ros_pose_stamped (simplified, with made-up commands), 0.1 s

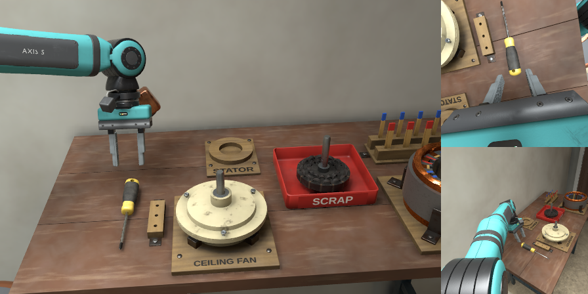R 382 341 79, 12 -35 -93, -94 -34 1, 46. Camera 841 -394 639, -26 80 -53, 95 30 -3
pose: {position: {x: 0.3819, y: 0.3410, z: 0.0793}, orientation: {x: 0.804, y: -0.564, z: 0.154, w: 0.112}}
gripper: {position: 0.0464}

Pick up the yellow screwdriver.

pose: {position: {x: 0.3878, y: 0.3246, z: 0.0350}, orientation: {x: 0.803, y: -0.565, z: 0.154, w: 0.111}}
